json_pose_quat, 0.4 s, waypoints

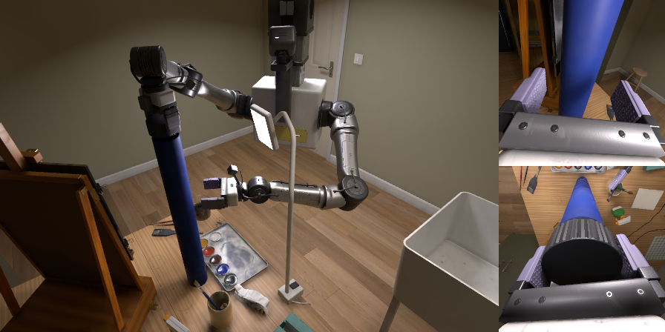R 629 -214 695, 0 0 -100, 38 93 0, 87. L 592 -133 438, 40 -91 0, -91 -40 0, 94. Camera 1246 288 1032, -78 -31 -54, -34 94 -4
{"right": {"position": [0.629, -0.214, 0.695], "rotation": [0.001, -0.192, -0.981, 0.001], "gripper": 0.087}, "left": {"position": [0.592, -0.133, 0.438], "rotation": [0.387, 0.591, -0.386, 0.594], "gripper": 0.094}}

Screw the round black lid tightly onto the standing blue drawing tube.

{"right": {"position": [0.628, -0.214, 0.695], "gripper": 0.077}, "left": {"position": [0.631, -0.219, 0.439], "rotation": [0.386, 0.594, -0.387, 0.590]}}
